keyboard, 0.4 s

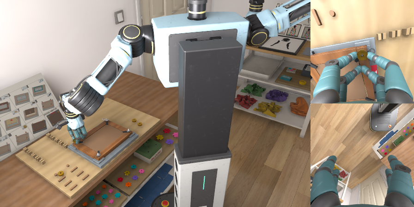R 462 479 1300, 0 100 0, -99 0 -14, 112, tips 19 -66 131, 19 66 131, -19 66 131, -19 -66 131. L -400 830 981, 0 100 0, -67 0 74, 17, tips 19 17 130, 19 -17 131, -19 -6 130, -19 4 130. Base. Camera 904, -2 55 83, 100 4 0

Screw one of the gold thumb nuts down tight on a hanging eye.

L> a1 f1 w1 q3 x13 thumb 0 14 4 index 0 -24 12 middle 0 -21 13 ring 0 24 14
